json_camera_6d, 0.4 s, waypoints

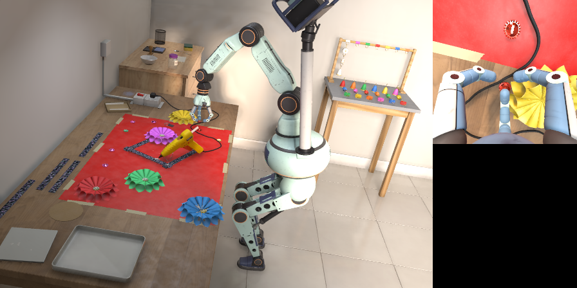R -89 -125 2329, -11 94 32, -94 -20 29, 33, tips 0 -25 133, 21 12 133, -21 12 132. Base. Camera 1722, 13 -88 -45
{"arm": {"position": [-0.089, -0.125, 2.329], "rotation": [-0.333, 0.266, -0.905, -0.937, -0.201, 0.285], "gripper": 0.033, "thumb": [0.000, -0.025, 0.133], "index": [0.021, 0.012, 0.133], "middle": [-0.021, 0.012, 0.132]}, "base": [0.000, 0.000, 0.000]}

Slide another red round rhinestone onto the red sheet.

{"arm": {"position": [-0.090, -0.116, 2.334], "rotation": [-0.332, 0.266, -0.905, -0.937, -0.201, 0.285], "gripper": 0.033, "thumb": [0.000, -0.025, 0.133], "index": [0.021, 0.012, 0.133], "middle": [-0.022, 0.013, 0.133]}, "base": [0.000, 0.000, 0.000]}
